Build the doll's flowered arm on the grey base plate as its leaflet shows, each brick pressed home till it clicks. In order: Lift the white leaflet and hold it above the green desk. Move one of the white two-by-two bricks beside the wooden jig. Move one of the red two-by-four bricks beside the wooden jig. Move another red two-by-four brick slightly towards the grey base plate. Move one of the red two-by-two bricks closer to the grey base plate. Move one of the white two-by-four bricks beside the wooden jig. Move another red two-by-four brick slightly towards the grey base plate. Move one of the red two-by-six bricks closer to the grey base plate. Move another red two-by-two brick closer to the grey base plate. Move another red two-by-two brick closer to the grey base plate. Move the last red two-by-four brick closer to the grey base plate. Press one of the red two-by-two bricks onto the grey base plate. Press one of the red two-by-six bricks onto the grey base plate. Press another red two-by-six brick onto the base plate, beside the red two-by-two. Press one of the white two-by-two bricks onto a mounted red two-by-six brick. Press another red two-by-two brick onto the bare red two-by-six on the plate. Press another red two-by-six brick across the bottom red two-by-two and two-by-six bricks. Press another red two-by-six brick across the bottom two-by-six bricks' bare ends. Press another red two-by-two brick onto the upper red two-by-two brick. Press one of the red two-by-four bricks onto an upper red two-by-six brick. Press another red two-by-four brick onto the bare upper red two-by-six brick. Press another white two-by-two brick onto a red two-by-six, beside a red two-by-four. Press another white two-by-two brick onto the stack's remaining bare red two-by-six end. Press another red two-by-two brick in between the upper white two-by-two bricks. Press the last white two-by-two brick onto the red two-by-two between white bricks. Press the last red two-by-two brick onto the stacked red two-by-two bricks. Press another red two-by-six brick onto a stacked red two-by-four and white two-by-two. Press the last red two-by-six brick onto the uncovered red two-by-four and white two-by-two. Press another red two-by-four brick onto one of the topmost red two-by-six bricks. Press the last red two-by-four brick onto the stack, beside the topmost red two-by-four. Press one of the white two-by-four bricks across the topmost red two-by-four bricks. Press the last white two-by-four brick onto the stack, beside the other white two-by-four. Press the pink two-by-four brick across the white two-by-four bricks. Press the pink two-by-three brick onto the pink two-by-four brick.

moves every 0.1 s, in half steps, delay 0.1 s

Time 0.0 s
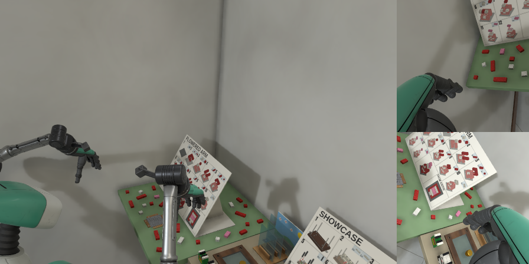C522 R494649447500600500541500591096t515488623i521606624m504606625r487607622l472604602e481667373 L398659522501600500460500409096t515512623i521394624m504394625r487393622l472396602e309646504

hold
R498496499 L499496497
R498486496e497486493 L498486496e504500505
R498474496e492470486 L498474496e508496507
R496464495503500499500e491458480 L499462495503500499500e506484501
R497460493e490450478 L499460495e507476497
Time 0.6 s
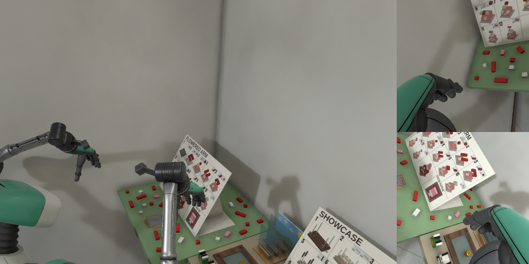C522 R493645446501600500541500591096t515488623i521606624m504606625r487607622l472604602e480661370 L397655521501600500460501409096t515512623i521394624m504394625r487393622l472396602e310644505

R498452496e488440477 L499452497e506468494
R498446499e486430477 L498446499500500500500e505464491
R500446500e485430479 L498446499e506462490
R500454500e488438481 L500454500e503464490
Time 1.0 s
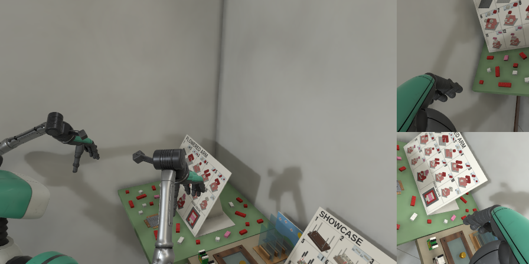C522 R493634445501600501541499591096t515488623i521606624m504606625r487607622l472604602e477646366 L397644521501600501460502409096t515512623i521394624m504394625r487393622l472396602e312636503

R500460500e491444480 L500460500e502462489
R500456500501500498500e489438479 L500456500e500460488
R498452499e488436481 L500454500e500460488
R498456499e490440482 L498458499e498460487
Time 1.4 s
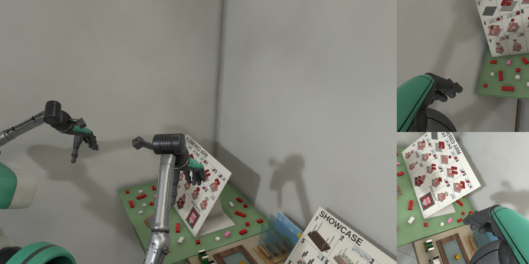C522 R493624445501600501541499591096t515488623i521606624m504606625r487607622l472604602e474633362 L397634521501600501460502409096t515512623i521394624m504394625r487393622l472396602e312628500

R500460500e490442482 L500460500e498462487
R501458503e489438484 L502458501e500462488
R501456503e488436486 L502456501e503460488
R500458500e489440487 L500458500e500462488
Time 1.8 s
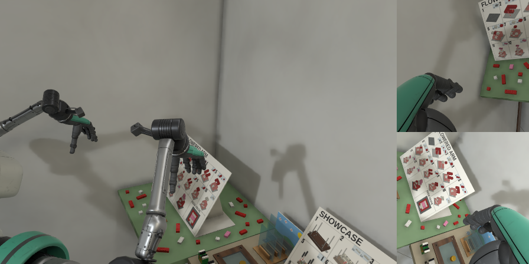C522 R493615445501600501541499591096t515488623i521606624m504606625r487607622l472604602e472619358 L397625521501600501460501409096t515512623i521394624m504394625r487393622l472396602e313619497

R498458499e489442487 L498458499e502464489
R500460500e491444488 L500460500e502464489
R500460500e490442489 L502460501e502464489
R499458502e489442491 L502460501e502464489
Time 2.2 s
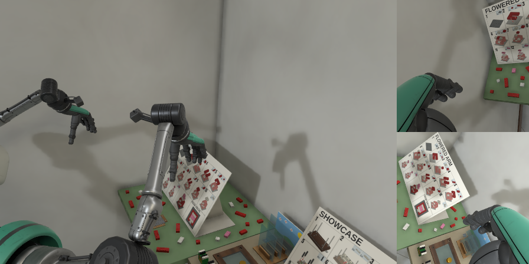C522 R493606445501600501541499591096t515488623i521606624m504606625r487607622l472604602e469607356 L397616521501600501460501409096t515512623i521394624m504394625r487393622l472396602e313611495

R499462502500500500500e491446492 L500462500e502468489
R502464501e492448493 L500464500e503468490
R502462501e492448493 L499464502e503468490
R500460500e492446493 L500462500e503468490
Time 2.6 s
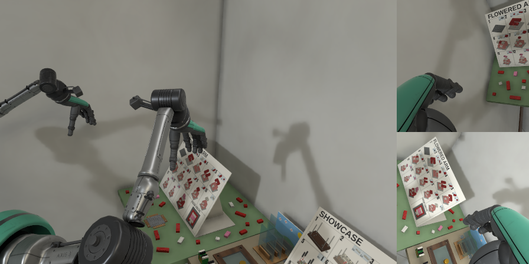C522 R493598446501600501541499591096t515488623i521606624m504606625r487607622l472604602e467595354 L397608521501600501460502409096t515512623i521394624m504394625r487393622l472396602e314604493

R499460502499500502500e491444495 L500460500e506466490
R500460500e491442495 L501460503498500499500e506466490
R502460501e491444495 L501462503e508470491
R501464503e492448493 L502464501e510472492
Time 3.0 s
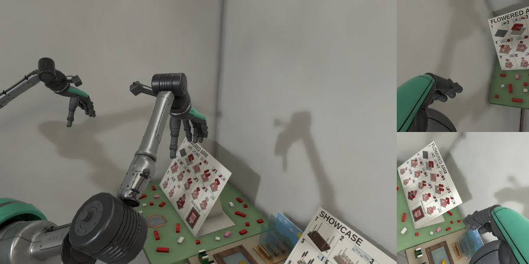C522 R493589446501600500541500591096t515488623i521606624m504606625r487607622l472604602e466583353 L397600521501600500460501409096t515512623i521394624m504394625r487393622l472396602e316597491

R501472503e495454492 L502472501e506476494
R501480503e497464493 L499480502e507486497
R502490501e498480496 L499490502e508500498
L499500502499500502500e512508500
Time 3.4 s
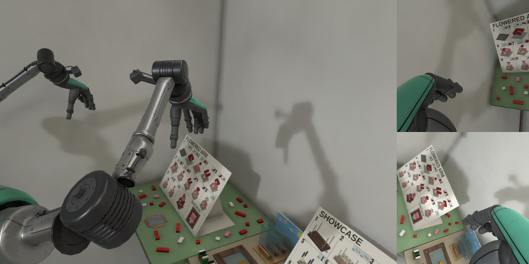C522 R494584446501600500541500591096t515488623i521606624m504606625r487607622l472604602e465575352 L398595521501600500460501409096t515512623i521394624m504394625r487393622l472396602e317594490

L502500501e507504500
hold
R498496499
R497496498500500500500
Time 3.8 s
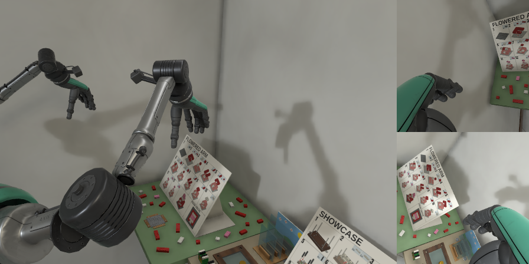C522 R494584447501600500541500591096t515488623i521606624m504606625r487607622l472604602e465575352 L398595522501600500460500409096t515512623i521394624m504394625r487393622l472396602e318595490

Rm500499500
R500498500i498500500m500488501r500494501l500499500
Ri496500500m500457488r500467498l502482507
Ri495500500m502442464r502439474l505451500
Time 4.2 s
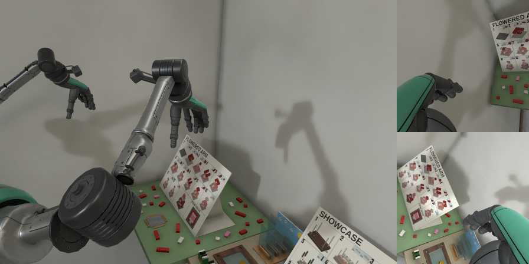C522 R494584447501600500541500591096t515488623i520606624m504598626r487602622l472603603e465575352 L398595522501600500460500409096t515512623i521394624m504394625r487393622l472396602e318595490

Rm502457455r502446453l507438474
Ri498500500m502481466r504471452l505458454 L498498499
Rr502493474
Rm500498493r500499492l501500481
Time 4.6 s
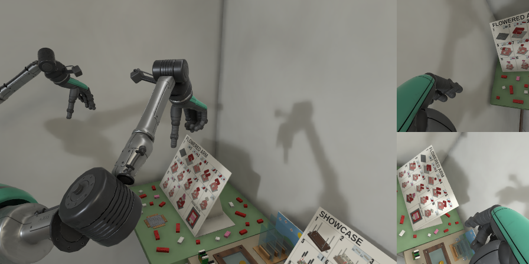C522 R494584447501600500541500591072t515488623i516605624m506544580r490540574l478538571e465575352 L398595522501600500460500409096t515512623i521394624m504394625r487393622l472396602e318595490

Rm500500496r500500495l501500493
hold
R497500501501500503500
R494500506505502508500
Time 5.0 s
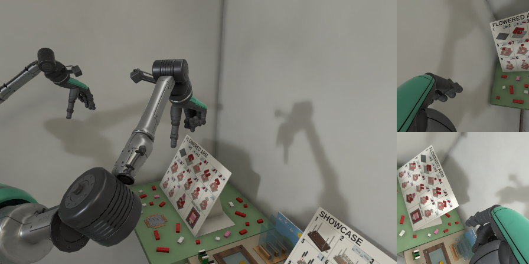C522 R494584447500600500541500591072t515488623i515606624m506544575r490540567l479539560e465575352 L398595522501600500460500409096t515512623i521394624m504394625r487393622l472396602e318595490

R489502510509506512500
R486504515512508519500
R481504519513510524500
R477504523517512529500
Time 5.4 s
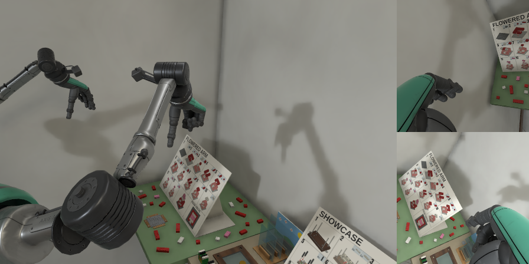C522 R491585450490599507545498589072t515488623i515606624m506544575r490540567l479539560e466577352 L398595522501600500460500409096t515512623i521394624m504394625r487393622l472396602e318595490

R472502527521512536500
R466498533523514547500
R459494536525516555500
R452486537526516565500
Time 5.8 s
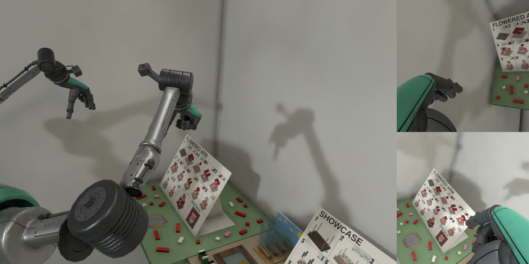C522 R483585457463590524554500584072t515488623i515606624m506544575r490540567l479539560e468583352 L398595522501600500460500409096t515512623i521394624m504394625r487393622l472396602e318595490

R443472536528514578500
R436456536531510591500
R438440530531506600500
R449424518527502607500
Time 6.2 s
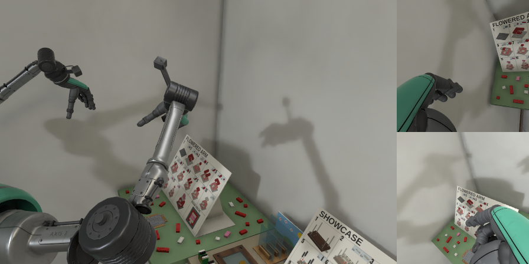C522 R469577466424547545557516580072t515488623i515606624m506544575r490540567l479539560e472592351 L398595522501600500460500409096t515512623i521394624m504394625r487393622l472396602e318595490

R466412505525498610500
R488410493521496616500
R511410481516494621500
R537416473513488627500
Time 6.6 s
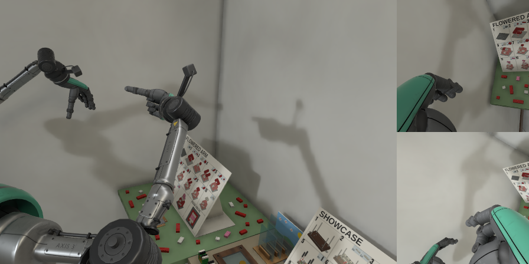C522 R463556467416470546532541585072t515488623i515606624m506544575r490540567l479539560e474604351 L398595522501600500460500409096t515512623i521394624m504394625r487393622l472396602e318595490

R562428467510484627500e501560494 Le499500502
R581446462508482626500e497556489
R589464460508480622500e494554487
R590484459508478615500e491558488
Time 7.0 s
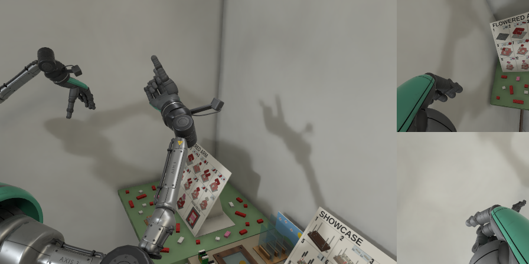C522 R479539459471411535480541589072t515488623i515606624m506544575r490540567l479539560e473616349 L398595522501600500460500409096t515512623i521394624m504394625r487393622l472396602e318595490

R583496459510478604500e488552488
R573512464508478596500e487548487
R561530472503478588500e486550489
R550544479499476583500e486544489
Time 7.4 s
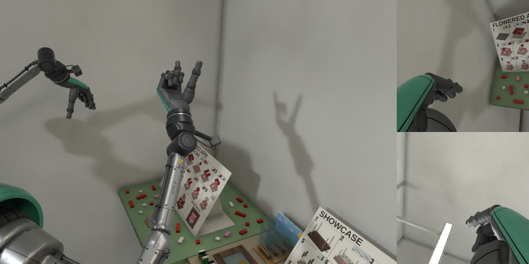C522 R499540452537412531446507584072t515488623i515606624m506544575r490540567l479539560e471626347 L398595522501600500460500409096t515512623i521394624m504394625r487393622l472396602e318595490

R536554487495472581500e483542485
R520568494490468578500e481544489
R505582499486464578500e477546488
R499614506474462582500e473548484
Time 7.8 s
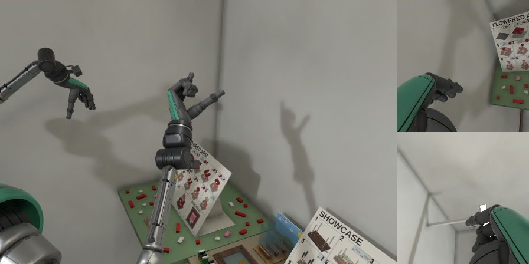C522 R507555450571448546435475572072t515488623i515606624m506544575r490540567l479539560e467635344 L398595522501600500460500409096t515512623i521394624m504394625r487393622l472396602e318595490

R493644508462464582500
R492666502452470576500
R490668489448478567500
R482664475448482562500
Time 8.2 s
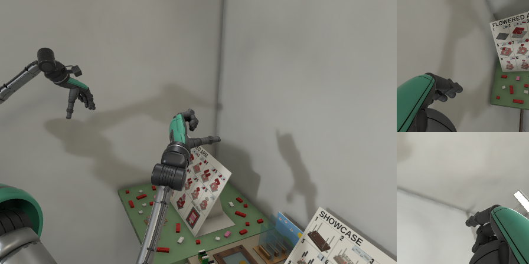C522 R505589451571508570439458567072t515488623i515606624m506544575r490540567l479539560e459644339 L398595522501600500460500409096t515512623i521394624m504394625r487393622l472396602e318595490

R472656462448484560500
R463642452450486556500e468522479
R456628445452486553500e469520481
R450612440456486550500e470516480
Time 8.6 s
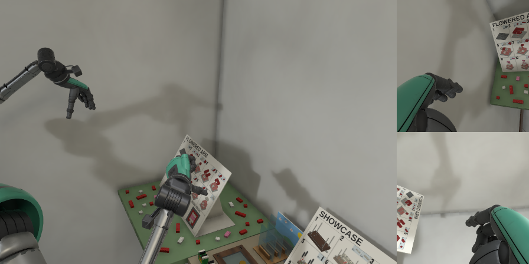C522 R498623442549559564449460576072t515488623i515606624m506544575r490540567l479539560e452650334 L398595522501600500460500409096t515512623i521394624m504394625r487393622l472396602e318595490

R446598435458488547500e470512480
R447584433461488542500e474510482
R447570433464490537500e475506483
R450560435466490533500e477506484
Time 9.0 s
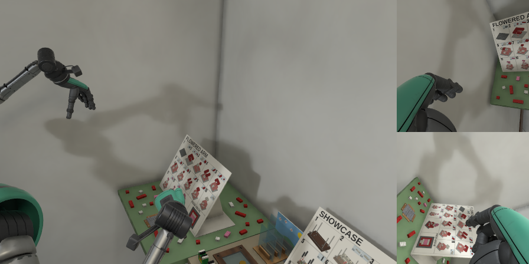C522 R485644427520587546454467582072t515488623i515606624m506544575r490540567l479539560e445653330 L398595522501600500460500409096t515512623i521394624m504394625r487393622l472396602e318595490

R455546438470490531500e481504489
R461538444472492527500e484502488
R464530451475494522500e486500489
R469522458480494518500e489500491
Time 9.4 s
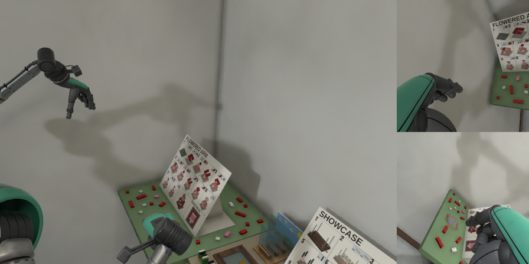C522 R475655414498596527455475586072t515488623i515606624m506544575r490540567l479539560e440654327 L398595522501600500460500409096t515512623i521394624m504394625r487393622l472396602e318595490

R477516465485494514500e490500494
R483512474488496512500e493500496
R489506484491498507500
R493504491495498504500
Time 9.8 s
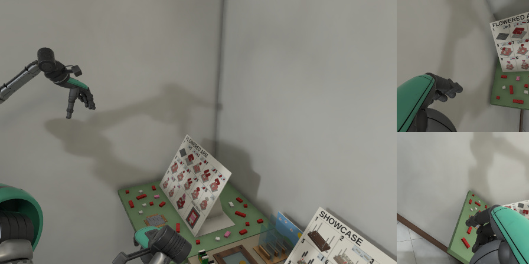C522 R469658406487598517455479587072t515488623i515606624m506544575r490540567l479539560e438654326 L398595522501600500460500409096t515512623i521394624m504394625r487393622l472396602e318595490

hold
hold
Rt500501500i500499500 L513508494499506497500t500499500i500501500m500501500r500501500l500501500
Rt500506502i500494502 L531520488498512496500t500494501i500506501m500507500r500507500l500505503
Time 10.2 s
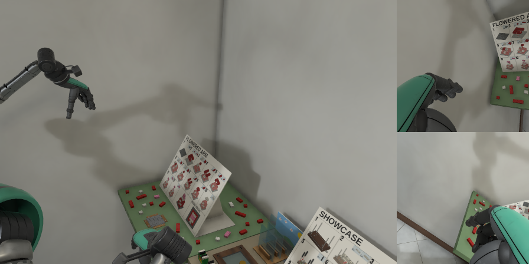C522 R469658406486598516454480587072t515488623i515605624m506544575r490540567l479539560e438654326 L398595522501600500459500409096t515512623i521394624m504394625r487393622l472396602e318596490

Rt500511501i500489501 L555536479495520492500t500489501i500511501m500512500r500512500l500508504
Rt500515501i500485501 L571550471493526489500t500485501i500514501m500512500r500512500
Ri500488500 L584558464491532488500t500487500i500512500m500512500r500512500l501507503
Rt500510500i500489500 L591562461491534488500t500488500i500511500m500512500r500512500l501507503e534536495
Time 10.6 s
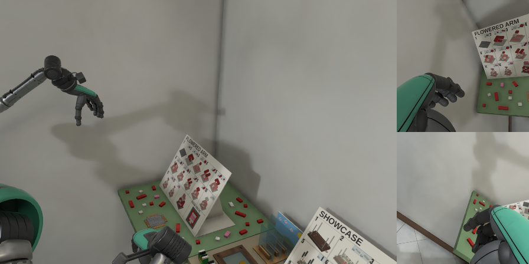C522 R469658406486598516454480587051t515502625i515591626m506544575r490540567l479539560e438654326 L411603517506600495445500416076t515498625i521408626m504406625r488406622l472404606e324603490

Rt500512500i500488500 L594562461491534488500t500487500i500511500m500512500r500512500l500511503
Rt500512500i500489500 L593562462492534486500t500494500i500510500m500511500r500511500
Rt500510500i500488500 L594564463490536485500t500496500i500505500m500505500r500505500l500508500
Rt500509500i500488500 L594564463490536485500t500497500i500503500m500503500r500503500l500503499
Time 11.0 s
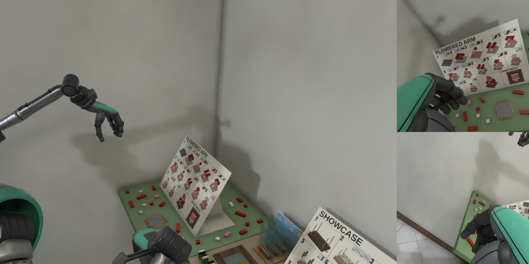C522 R469658406486598516454480587031t515515625i515577626m506544575r490540567l479539560e438654326 L431617508513598487426500433050t515486624i521422626m504421625r488421622l472415610e333610487

Rt500509500i500489500 L595564462490536485500t500502500i500501500l500504500
Rt500510500i500494500 L594564461492534486500t500493499i500506499m500503499e553512471
Rt500504499i500493499m500500499r500500499 L584558464492530486500t500499500i500501500m500501500l500502500e549492473
Rt501517495i502481494m500500497r500500497l500501498 L572548473494526487500t500492500i500503500m500502500e548484471
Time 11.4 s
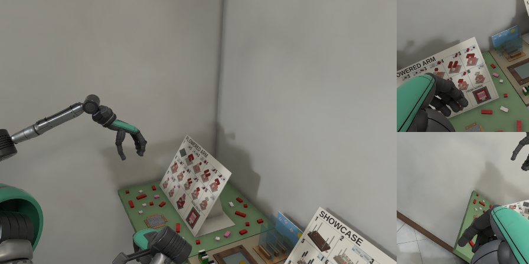C522 R469658406486598516454480587014t515526625i516565626m506543575r490540567l479539560e438654326 L451630500516596476411504455043t515483624i521426625m504424625r488422622l472420609e345613481

Rt500501500i500499500m501500500r500500499l500501500 L554536481496520491500t500501500i500497500m500499500e539486470
Rt501510498i501493498m500500499r500501499l500500499 L535522488497512493500i500498500e529490475
Rt499495502i498511503m500500501r500500501l500500501 L516510496m500499500e514494488
Rr500500501
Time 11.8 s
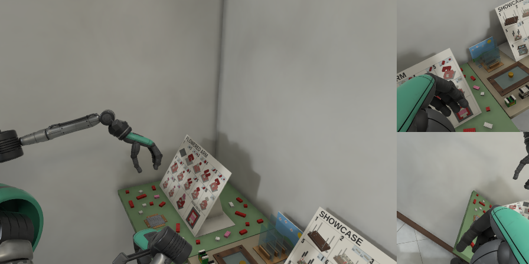C522 R469658406486598516454480587000t516534623i516556624m506544573r490540565l479539559e438654326 L461637496518594470406508466044t515482624i521424625m504423625r488422622l472421609e352611475

Rm500500501l500500501
hold
Rt500499500i500501500
hold
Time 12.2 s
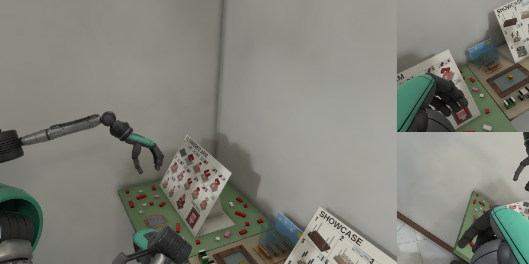C522 R469658406486598516454480587010t515529624i515564626m506544574r490540566l478539559e438654326 L461637496519594470406508466045t515483624i521424625m504423625r488422622l472421609e351611475

hold
B504500499
B509500498
B513501497
B517501496
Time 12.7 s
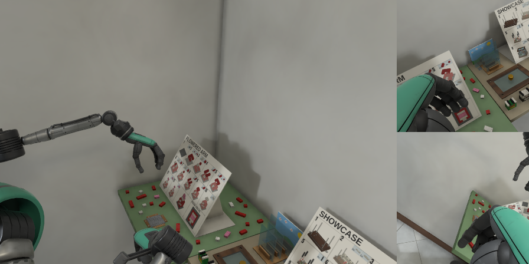C522 R470658408486598516455479587010t515529624i515564626m506544574r490540566l478539559e439654328 L463637498519594470406508466045t515483624i521424625m504423625r488422622l472421609e353611478

B522501495
L500500500 B526501495
B529501494
B532501493
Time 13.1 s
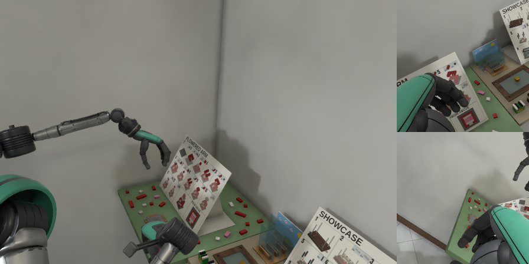C522 R474658416487598516456480588010t515529624i515564626m506544574r490540566l478539559e442654337 L469637506518594470406508468045t515483624i521424625m504423625r488422622l472421609e358611488

B535501492
B538501492
B541501491
B543502491
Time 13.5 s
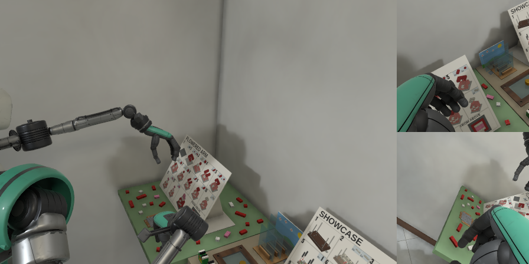C522 R481658428487598517458480589010t515529624i515564626m506544574r490540566l478539559e447654349 L478637518517594470405508470045t515483624i521424625m504423625r488422622l472421609e367611503

B545502490
B545501490
B546501490
B546502490
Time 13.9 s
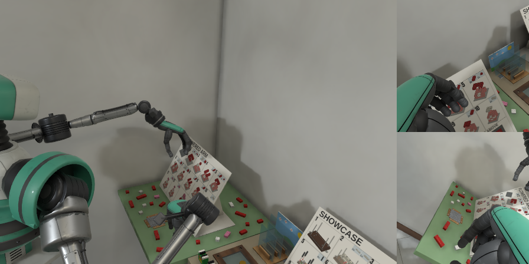C522 R488658440487598517461480590010t515529624i515564626m506544574r490540566l478539559e451654360 L487637530517594469404508473045t515483624i521424625m504423625r488422622l472421609e375611516

B546502490
B545501490
B544501490
B542501491
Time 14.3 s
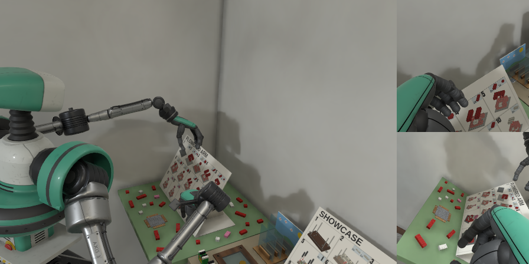C522 R498658456488598517464480591010t515529624i515564626m506544574r490540566l478539559e459654379 L500637546515594469403508476045t515483624i521424625m504423625r488422622l472421609e389611537

B540502492
B538502492
B535501492
L498498499 B531501493
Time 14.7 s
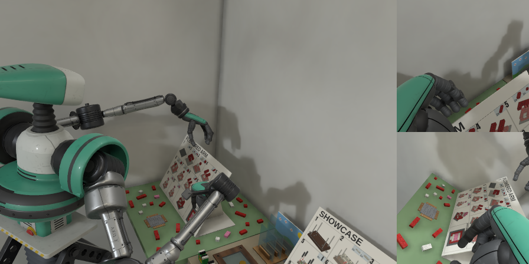C522 R506658467488598517466480592010t515529624i515564626m506544574r490540566l478539559e465654392 L510637557515594468403508478045t515483624i521424625m504423625r488422622l472421609e399611551

B528501494
B524501495
B520500496
B516501496
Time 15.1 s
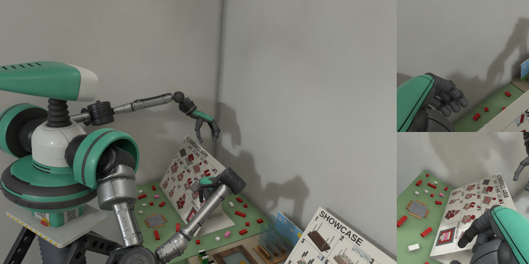C522 R511658475489598517467480592010t515529624i515564626m506544574r490540566l478539559e469654399 L517637565514594468402508480045t515483624i521424625m504423625r488422622l472421609e405611560

B512501497
B507500498
hold
hold
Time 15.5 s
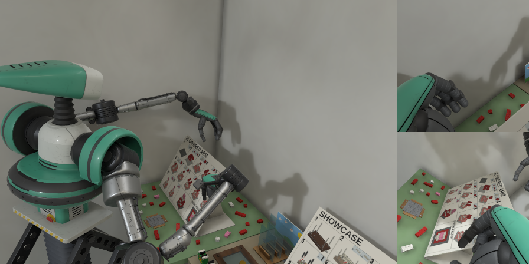C522 R513658477489598517468480593010t515529624i515564626m506544574r490540566l478539559e471654402 L519637567514594468402508480045t515483624i521424625m504423625r488422622l472421609e407611563

hold
hold
hold
hold
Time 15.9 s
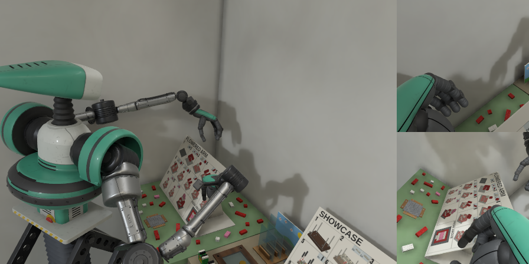C522 R513658476489598518468480592010t515529624i515564626m506544574r490540566l478539559e471654402 L519637566514594468402508480045t515483624i521424625m504423625r488422622l472421609e407611563

hold
hold
R498502499e500508504 L498502499
R500512500e501540526 L500514500e509538493
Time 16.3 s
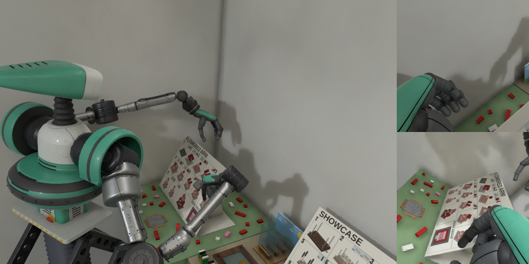C522 R513658476489598518468480592010t515529624i515564626m506544574r490540566l478539559e470655402 L519637566514594468402508480045t515483624i521424625m504423625r488422622l472421609e407611563

R501528503e504570544 L502530501e516574489
R501536503e504580547 L502540501e517588487
R502532501e506570541 L502534501e517578487
R500516500e505548534 Le515552483
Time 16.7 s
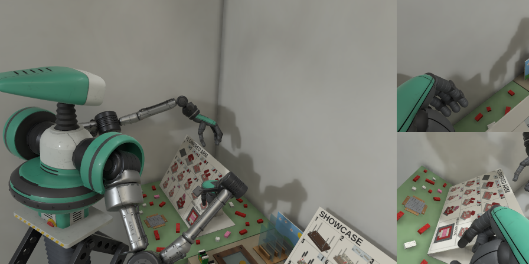C522 R513665477489598518468479593010t515529624i515564626m506544574r490540566l478539559e471670411 L519645567514594468402508480045t515483624i521424625m504423625r488422622l472421609e410628561

Re504522521 L497498498
hold
hold
hold
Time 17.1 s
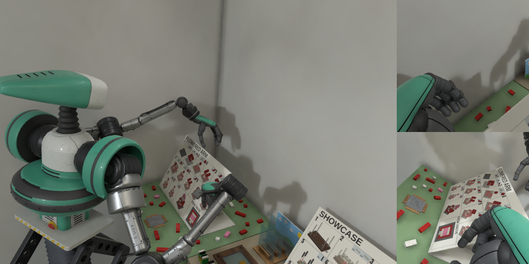C522 R513665476489598518468480592010t515529624i515564626m506544574r490540566l478539559e471673414 L519644566514594468402508480045t515483624i521424625m504423625r488422622l472421609e411630559

L500504500l500501500
L497518498499500506500t500495500i500505500m500506500r500505500l500505500
L490536497498498511500m500510500l500505500
L484554492498498515500i500505500m500505500r500505500l500505500e492508509
